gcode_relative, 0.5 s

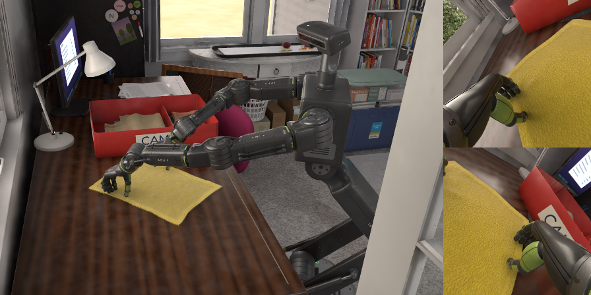R 628 17 17, 2 0 -100, 95 -32 2, 43, tips 15 17 124, 21 75 125, 4 76 125, -12 75 122, -28 77 109. L 718 241 17, 3 -1 -100, -92 38 -3, 45, tips 14 -15 125, 21 -75 125, 4 -75 125, -13 -75 122, -28 -77 109. Base. Camera 113 1609 956, 15 -88 -45, -98 -19 5

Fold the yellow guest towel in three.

T1 G91 G1 X0.3 Y0.0 Z-0.3 A0.0 B0.0 C0.0 S14.5
T1 M100 (thumb) 1.3 15.2 -2.7
T1 M100 (index) -0.6 -10.6 -1.6
T1 M100 (middle) 0.0 -7.6 -0.2
T1 M100 (ring) 0.0 -4.5 0.0
T1 M100 (little) -0.6 -4.8 0.0
T2 G91 G1 X0.4 Y0.0 Z-0.4 A0.0 B0.0 C0.0 S15.3
T2 M100 (thumb) 0.3 -17.8 -3.6
T2 M100 (index) 0.0 11.5 -1.6
T2 M100 (middle) -0.8 8.3 -1.3
T2 M100 (ring) 0.0 5.9 0.0
T2 M100 (little) 0.9 4.6 0.0
